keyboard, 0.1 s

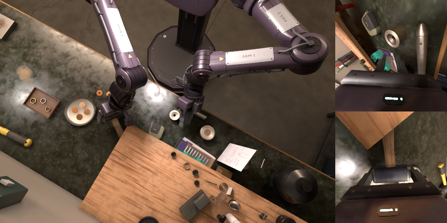R -218 897 151, -36 90 -23, -77 -43 -47, 95. L 72 902 124, -17 68 -72, 68 61 41, 29. Camera 949, 0 98 18, 100 0 0

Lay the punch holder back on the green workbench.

R> a10 w18 x10 L> a1
